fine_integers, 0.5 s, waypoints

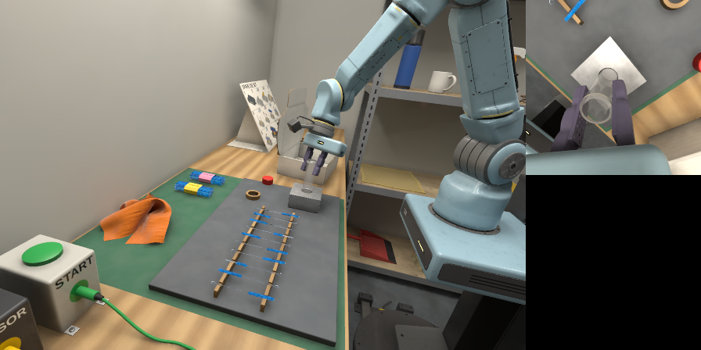R 493 89 116, 18 31 -93, 86 -50 0, 25. Base. Camera 457 776 364, 20 -90 -39, -96 -25 10
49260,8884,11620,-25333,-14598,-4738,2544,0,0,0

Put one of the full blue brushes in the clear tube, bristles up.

49406,8756,11530,-25325,-14599,-4750,3553,1,-1,0
